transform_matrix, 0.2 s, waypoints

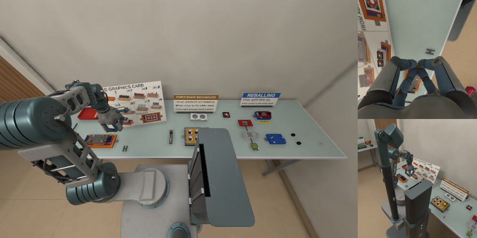R 302 -306 158, -1 0 -100, 56 83 0, 11, tips 0 -15 157, 16 0 158, 0 14 157, -14 0 157. Base. Head -90 52. Camera -60 88 746, 0 -62 -79, -100 0 0
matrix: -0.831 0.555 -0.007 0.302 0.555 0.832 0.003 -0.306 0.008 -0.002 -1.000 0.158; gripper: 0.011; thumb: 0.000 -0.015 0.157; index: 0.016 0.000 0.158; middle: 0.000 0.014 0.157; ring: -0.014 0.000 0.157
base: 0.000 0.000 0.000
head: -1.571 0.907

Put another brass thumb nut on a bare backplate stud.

matrix: -0.946 0.324 0.002 0.349 0.324 0.946 -0.002 -0.297 -0.002 -0.001 -1.000 0.133; gripper: 0.000; thumb: 0.000 -0.013 0.156; index: 0.013 0.000 0.156; middle: 0.001 0.010 0.155; ring: -0.010 0.000 0.155
